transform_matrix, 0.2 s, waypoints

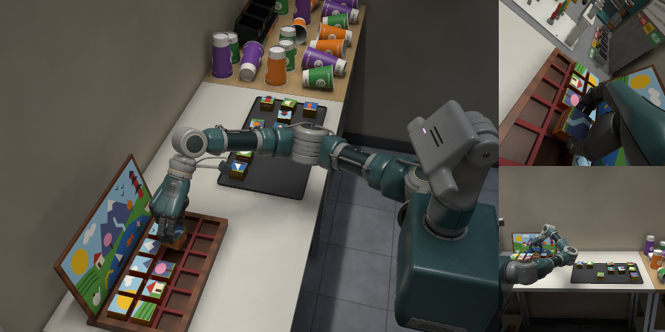R 628 -53 103, 9 8 -99, 10 99 8, 41, tips 15 17 124, 24 74 125, 6 74 125, -10 43 56, -22 42 51. Base. Camera 248 700 1032, 18 -73 -66, -97 -25 0
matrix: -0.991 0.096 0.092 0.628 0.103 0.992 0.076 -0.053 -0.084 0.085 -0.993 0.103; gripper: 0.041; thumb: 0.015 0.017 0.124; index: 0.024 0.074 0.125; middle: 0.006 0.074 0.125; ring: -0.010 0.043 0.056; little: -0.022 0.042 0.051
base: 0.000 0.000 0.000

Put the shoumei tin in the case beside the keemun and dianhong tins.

matrix: -0.996 0.008 0.092 0.630 0.016 0.996 0.087 -0.035 -0.091 0.088 -0.992 0.102; gripper: 0.027; thumb: 0.016 0.030 0.123; index: 0.023 0.069 0.125; middle: 0.006 0.067 0.124; little: -0.022 0.042 0.050
